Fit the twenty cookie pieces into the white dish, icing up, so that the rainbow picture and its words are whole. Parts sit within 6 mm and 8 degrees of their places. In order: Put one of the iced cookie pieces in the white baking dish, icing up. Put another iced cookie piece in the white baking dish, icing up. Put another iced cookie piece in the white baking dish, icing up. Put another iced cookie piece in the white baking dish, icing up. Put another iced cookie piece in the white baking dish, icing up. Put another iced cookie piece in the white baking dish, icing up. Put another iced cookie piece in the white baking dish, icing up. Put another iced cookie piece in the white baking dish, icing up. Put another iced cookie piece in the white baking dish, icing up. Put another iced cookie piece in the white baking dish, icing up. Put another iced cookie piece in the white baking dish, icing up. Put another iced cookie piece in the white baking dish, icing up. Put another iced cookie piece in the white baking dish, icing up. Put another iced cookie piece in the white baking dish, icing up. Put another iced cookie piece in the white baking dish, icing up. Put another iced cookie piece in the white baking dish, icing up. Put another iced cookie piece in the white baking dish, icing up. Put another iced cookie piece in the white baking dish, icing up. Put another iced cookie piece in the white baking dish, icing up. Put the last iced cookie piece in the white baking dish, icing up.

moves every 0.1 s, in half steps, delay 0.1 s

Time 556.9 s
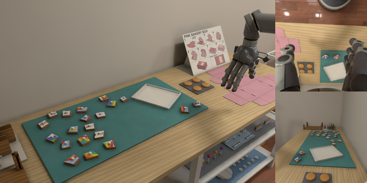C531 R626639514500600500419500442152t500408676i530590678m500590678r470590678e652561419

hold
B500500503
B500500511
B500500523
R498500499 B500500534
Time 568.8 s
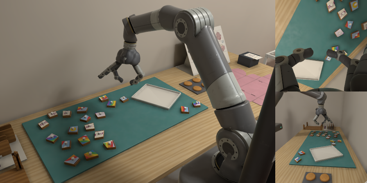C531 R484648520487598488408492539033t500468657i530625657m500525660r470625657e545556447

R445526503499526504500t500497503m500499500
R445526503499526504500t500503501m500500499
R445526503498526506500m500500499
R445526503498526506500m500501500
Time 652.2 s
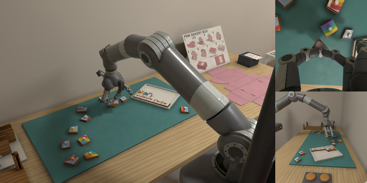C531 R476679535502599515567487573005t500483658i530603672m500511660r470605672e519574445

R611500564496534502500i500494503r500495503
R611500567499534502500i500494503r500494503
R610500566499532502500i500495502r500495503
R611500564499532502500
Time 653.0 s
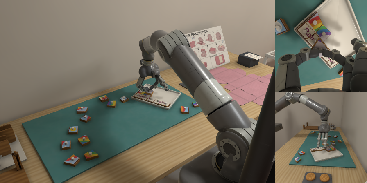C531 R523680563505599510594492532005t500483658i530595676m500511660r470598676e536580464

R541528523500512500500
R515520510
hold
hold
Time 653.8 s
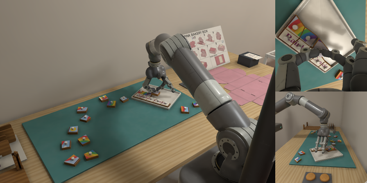C531 R528686566509599511596489526005t500483658i530595676m500511660r470598676e535585467

R500518500
R500518500
R497516497
R497514497
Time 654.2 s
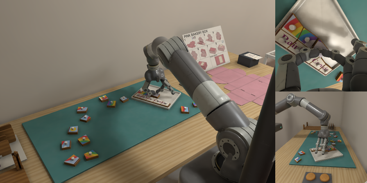C531 R528690566510599511596487526005t500483658i530595676m500511660r470598676e534587467

R498510499
R501506498
hold
R500500500
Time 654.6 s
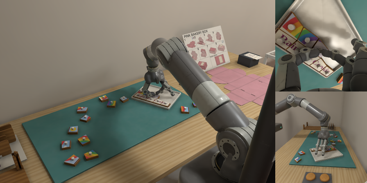C531 R528692566510599511596487526005t500483658i530595676m500511660r470598676e534587467

hold
Rt500504498m500494497
Rt500501499m500498499
R500500500501500498500t500499500m500501500
R500498500501500496500t500498500m500502500
Rt500496500m500504500
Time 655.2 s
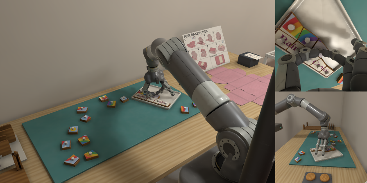C531 R528691566512599512595485526006t500483658i530595676m500512660r470598676e533588467

R500490500500500500500t500493500i500510495m500509500r500509495
R503480500499498504500t500495500i500519489r500515491
R508468497499492504500i500520488r500519487
R518464494500482503500i500518488r500517487
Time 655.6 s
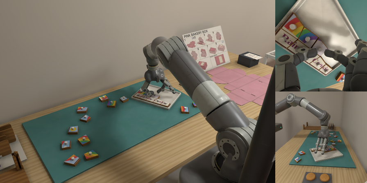C531 R529688566510599511595487529020t500477658i530611667m500520660r470611668e535585466

R532468491500466500500i500511492r500512490
R548478484500450500500i500508493r500508494
R558490482500440500500i500505496r500504497
R562496480499436502500r500502498
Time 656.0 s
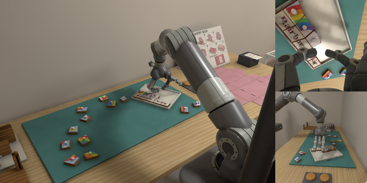C531 R539683563505599515579487560021t500477658i530623658m500521660r470625657e543573464

R564500478499434502500
R565500480500434500500r500503497
R565498480498434499500
R564498481497434500500r500505496
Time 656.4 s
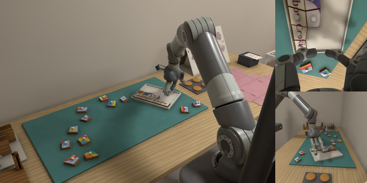C531 R553683559498599515539487591021t500476658i530625657m500521660r470621660e559565463

R565500480499434502500r500505496
R565500480500434500500r500503497
R564500478498434499500r500500499
R562500480497434500500r500501499
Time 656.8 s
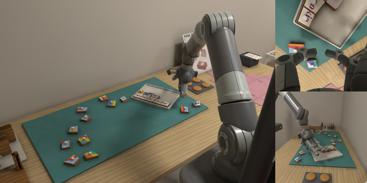C531 R567683554491599511488488599021t500476658i530624657m500521660r470623659e574561463

R564500481497434500500r500503497
R563500483500434500500r500503497
R558504484500438500500r500504497
R553512485498444499500
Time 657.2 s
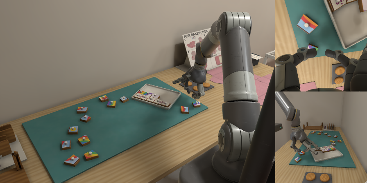C531 R580683550487599505442488581021t500476658i530624657m500521660r470622659e587562463

R537530487498460499500r500503497
R522540493500476500500r500501499
R508528497
R501508498500498500500
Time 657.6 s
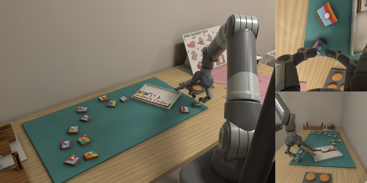C531 R586689549486599502426489567021t500476658i530624657m500521660r470625657e593565466

hold
hold
R500510500t500504500m500496500
R500520497t500505500m500495500
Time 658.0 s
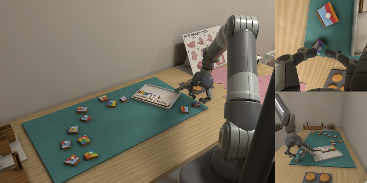C531 R586690548487599502426489567020t500477658i530624657m500520660r470625657e593565466

R500520497t500505500m500495500
R500512500t500504500m500495500
R500506500t500503500m500495500
Rt500503500m500495500
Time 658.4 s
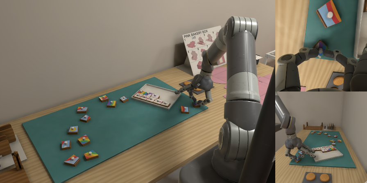C531 R586693548487599502426489567009t500482658i530624657m500514660r470625657e593566467

Rt500504500m500495500
Rt500499500m500499500
Rt500501498m500497498r500498502
R500498500t500502498i500496503m500495497r500493506
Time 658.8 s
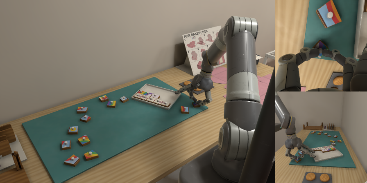C531 R586693548487599502426489567006t500483658i530624657m500512660r470625657e593566467

R500484500i500494505r500493506
R499468502500502500500t500503498i500494505m500495497r500492506
R493454502500508500500t500504498i500492506m500494497r500492506
R486450504498518499500i500492506m500493497r500492506
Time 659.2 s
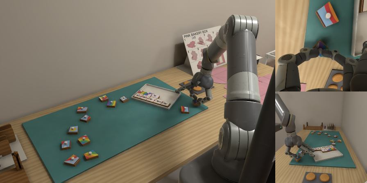C531 R586687548487599502428489569005t500483658i530617663m500511660r470615664e592564465

R474458506498536499500t500505498i500492506r500492505
R461472509497552500500i500492505m500492496r500492505
R451486511497562500500t500506497i500492505r500492505
R449494514498566499500i500493504r500492505
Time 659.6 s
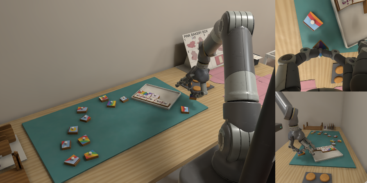C531 R578680550488599505458490590005t500483658i530607670m500511660r470606671e584560462

R446498514498568499500i500492504r500492504
R447500512498570499500
R447500512497570500500i500494503r500496502
R449500514497568500500i500494503r500496502
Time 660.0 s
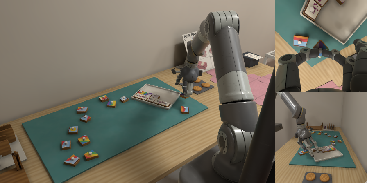C531 R566680553493599508510492599005t500483658i530599674m500511660r470598675e571561462

R449500514499568502500
R446500514499570502500
R447500512500570500500
R447502515500568500500
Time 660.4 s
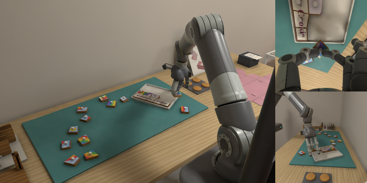C531 R554680556497599510560494580005t500483658i530595676m500511660r470595676e558564462

R449500514499568502500
R449500514499568502500
R451502513499564502500
R455508512500558503500
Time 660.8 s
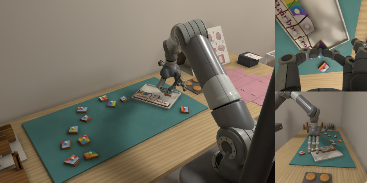C531 R543680559501600509592495540005t500483658i530595676m500511660r470595676e546571463

R469516508502542501500
R483522504500524500500
R493516502500510500500
hold
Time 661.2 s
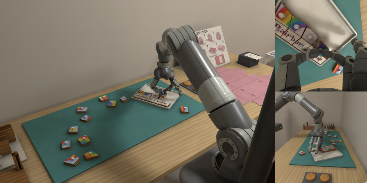C531 R538684560503600508598496519005t500483658i530595676m500511660r470595676e541575464

R500498500502500501500
hold
R500502500
R502508501497496503500
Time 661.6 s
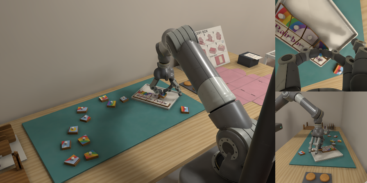C531 R538684560502600509598496519005t500483658i530595676m500511660r470595676e541575464

R500514503496490507500
R500518503498492506500
R500518500
R496518499
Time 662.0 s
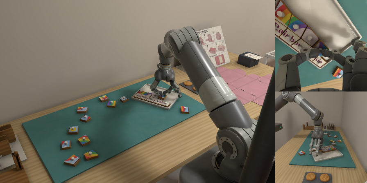C531 R538688560499600507597500523005t500483658i530595676m500511660r470595676e543577466

R496518499500502500500
R497514500
R500510500
R500504500
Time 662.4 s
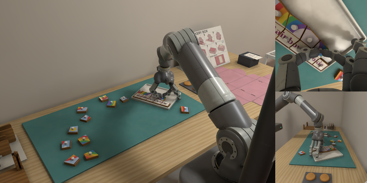C531 R538691560499600507597500522005t500483658i530595676m500511660r470595676e543579467

hold
hold
Rt500504498m500494497
R500500500500500497500t500501499m500498499
R500500500501500496500t500499500m500501500
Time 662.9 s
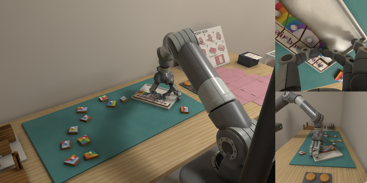C531 R538692560500600507597499522005t500483658i530595676m500511660r470595676e542579467

R498496499t500498500m500502500
R500486500500500500500t500496500m500504500
R500474500499500504500t500493500i500507497m500508500r500507497
R486464501500496503500t500495500i500517491m500508500r500517491
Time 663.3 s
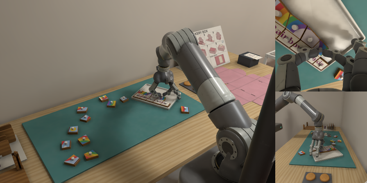C531 R537689560499600507597499522012t500480658i530596676m500515660r470596676e543577466

R466458500503490500500i500522486r500521487
R433464501507484498500i500519487r500519487
R408476502510478498500i500513490
R388490504511472496500i500508493r500509493
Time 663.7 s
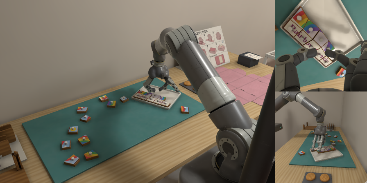C531 R524681561499599512594497534020t500477658i530619661m500521660r470619662e538575462

R380498505513468498500i500505496r500505495
R374500502514468499500
R377500502514468499500r500503497
R378500503516468500500
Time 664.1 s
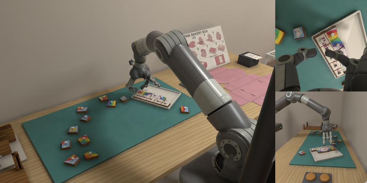C531 R497681561496598521583491555021t500477658i530625657m500521660r470620661e529579459

R377500505514468502500r500505496
R375500503513468503500r500505496
R380502505515468505500r500503497
R388508504515470505500
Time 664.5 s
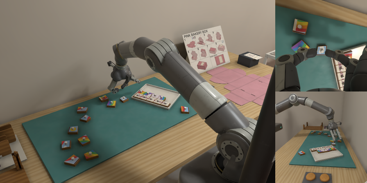C531 R469681562489595529567486573021t500477658i530624657m500521660r470624658e522588458

R401516504512474505500
R426536503509480505500r500503497
R458550503505488504500
R482536503
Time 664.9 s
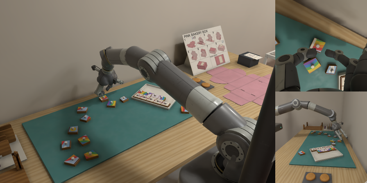C531 R452688562482593532555482581021t500477658i530624657m500521660r470622659e517599460

hold
R502500501502500501500
hold
hold
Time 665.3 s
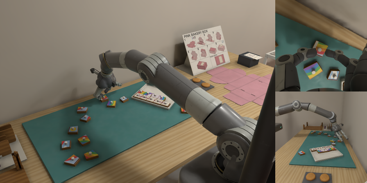C531 R451689562481593533555482582021t500477658i530624657m500521660r470622659e517600460

hold
hold
R501510498t500505500m500495500r500503497
R500520500
R500520500t500505500m500495500
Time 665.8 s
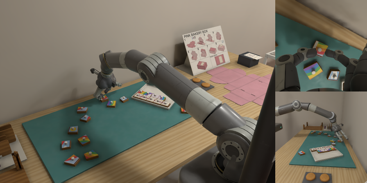C531 R452691562481593533555482582017t500478658i530624657m500519660r470622660e517601460

R500512500t500504500m500495500r500503497
R500504500t500503500m500495500
Rt500504500m500495500
Rt500504500m500495500
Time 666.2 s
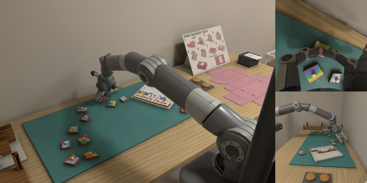C531 R451693562481593533555482582007t500483658i530624657m500513660r470621660e517602460

Rt500500499m500499499
Rt500501498i500499501m500496497r500503497
R500498500t500502497i500496503m500495496r500499500
R500484500i500494505r500498502
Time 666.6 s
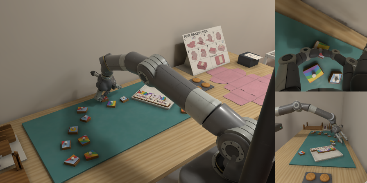C531 R451693562481593533555482581005t500483658i530624658m500512660r470620661e517602460

R503466500t500504498i500493506m500494497r500496503
R515452497500498500500t500505498i500492506m500493497r500496503
R534446498500494500500i500492506m500492496r500496503
R564452497499490502500t500505497i500492506r500497502
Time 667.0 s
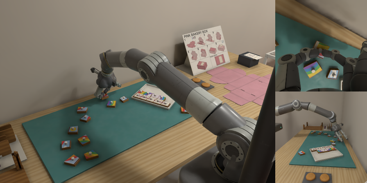C531 R454686562481593533554482582005t500483658i530615665m500512660r470612668e519593459

R589466492499486502500i500492505r500498501
R609484491497484500500
R617494487496482502500
R620500490496482502500i500495503r500503498
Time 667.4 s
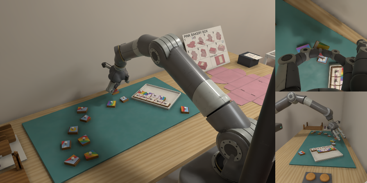C531 R474679561477593530545483588005t500483658i530605671m500511660r470605672e534575459

R620500490497482500500i500494503
R620500490497482500500
R620500490494482500500
R623500490494482500500i500496502r500503498
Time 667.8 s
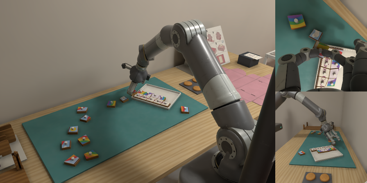C531 R501679558472593525532485594005t500483658i530599674m500511660r470605672e553565462

R620500490496482502500
R618498489497480500500
R618500489496482499500
R611504490496484499500
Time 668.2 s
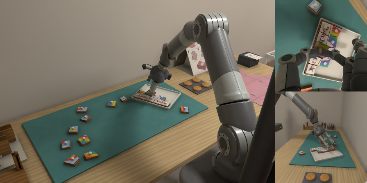C531 R527679556468593518518487597005t500483658i530597676m500511660r470605672e571561463

R599510493497484500500
R571522495497488500500
R542530497497494500500
R517520499
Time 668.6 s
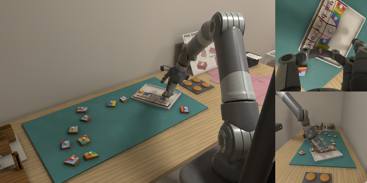C531 R546683555467593513508489599005t500483658i530596676m500511660r470605672e580563465

hold
hold
hold
R498510499507500501500
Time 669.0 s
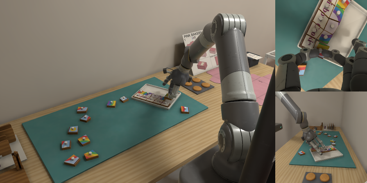C531 R548684555466593513508489599005t500483658i530596676m500511660r470605672e581563465

R500518497513500500500
R500520497510500501500
R500518500
R498518499
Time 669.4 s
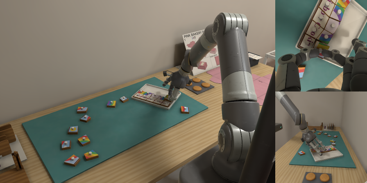C531 R547688554466592519507483598005t500483658i530596676m500511660r470605672e583563465

R497516497
R497514497
R498510499
R500506500
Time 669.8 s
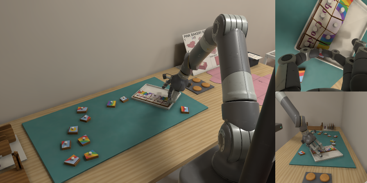C531 R547692554466592519507483598005t500483658i530596676m500511660r470605672e583564466

hold
hold
R501500498501500498500t500503499m500496498r500502499
R501500498503500500500t500501500m500499500r500501500
